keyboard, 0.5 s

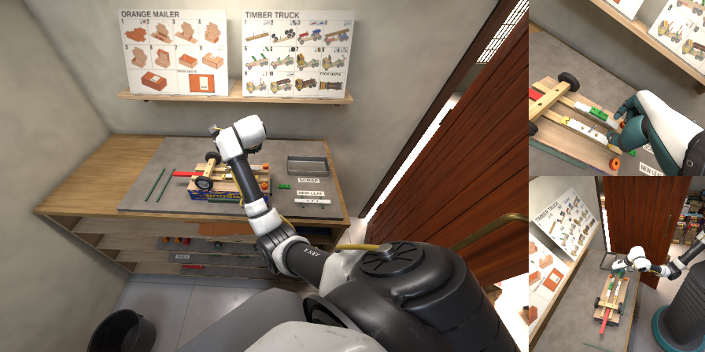R -70 469 548, -12 99 4, 5 -4 100, 14, tips 15 26 125, 15 67 126, 6 43 74, -10 40 66, -21 39 59. Base. Head -33 46. Camera 689, 0 72 69, 100 0 0

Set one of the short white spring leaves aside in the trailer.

> a22 f56 s3
